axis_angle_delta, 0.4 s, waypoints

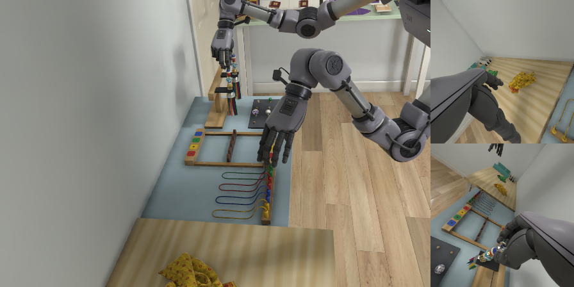R 617 -395 275, 0 0 -100, 40 92 0, 18, tips 15 30 124, 22 63 125, 5 63 125, -11 40 66, -27 38 60. L 560 266 330, 9 0 -100, -67 -74 -6, 96, tips 15 12 123, 26 -105 124, 5 -106 125, -16 -106 122, -40 -102 103. Base. Camera 711 1066 934, 0 -82 -58, -99 8 -11

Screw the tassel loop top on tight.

right position: 0.0 0.0 0.0; gripper: 0.5; thumb: 0.0 0.7 0.0; index: 0.0 -0.8 0.0; middle: 0.0 -0.7 0.0; ring: 0.0 0.0 0.0; little: 0.0 0.0 0.0
left position: 0.0 0.0 0.0
base: 0.0 0.0 0.0
